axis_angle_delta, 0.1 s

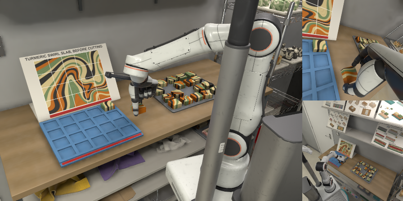R 443 225 93, 1 -1 -100, 88 -47 2, 44, tips 21 22 177, 21 110 178, 9 63 95, -14 60 84, -31 57 76. Base. Camera -507 507 724, 80 -29 -52, -32 -95 4

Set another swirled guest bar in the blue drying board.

position: -3.5 3.6 -0.6; rotation: 0.39 0.91 0.17 1.2; gripper: 2.8; thumb: 0.0 0.6 0.0; index: 0.0 -0.6 -0.1; middle: 0.0 0.0 0.0; ring: 0.0 0.0 0.0; little: 0.0 0.0 0.0
base: 0.0 0.0 0.0
